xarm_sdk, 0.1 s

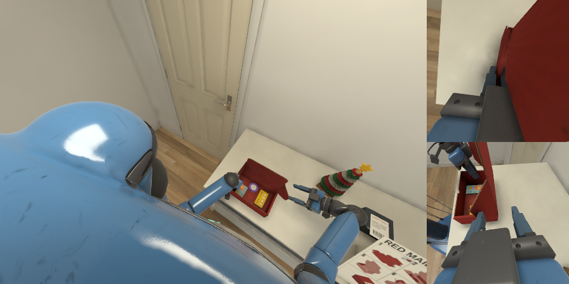R 519 -150 169, 8 83 -55, 98 2 17, 60. L 434 134 56, 40 2 -92, 4 -100 0, 13. Base. Camera 88 43 912, 48 36 -80, 60 -80 0
right.set_servo_cartesian([519.0, -150.5, 169.4, 162.5, -54.6, 105.4])
right.set_gripper_position(540)
left.set_servo_cartesian([434.4, 134.5, 55.8, -179.9, -23.8, 2.3])
left.set_gripper_position(119)
base.move(0.0, 0.0, 0.0)

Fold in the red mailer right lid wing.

right.set_servo_cartesian([511.6, -128.7, 168.2, 162.9, -54.6, 105.0])
left.set_servo_cartesian([434.0, 135.3, 51.6, -179.9, -23.4, 2.6])
left.set_gripper_position(0)
base.move(-0.1, 0.1, 0.0)
